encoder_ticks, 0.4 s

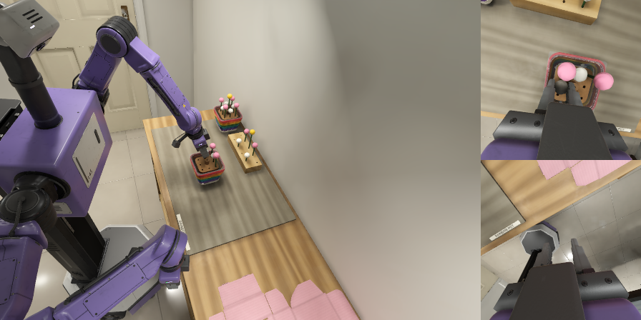R joints 81 84 104 123 -49 -117 77, 408 -344 191, 0 0 -100, 2 -100 0, 40. L joints 154 -9 10 120 -17 -21 59, 482 187 149, 28 11 -95, 34 -94 -1, 25. Torso joints 757. Base. Camera 485 -606 989, 13 66 -74, 99 -7 12
2966,2999,3236,3444,1491,721,2922,40,3796,1948,2167,3418,1860,1804,2719,25,757,0,0,2048

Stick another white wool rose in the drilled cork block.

2966,2999,3236,3444,1491,720,2923,40,3796,1948,2167,3418,1860,1804,2719,36,757,0,0,2048
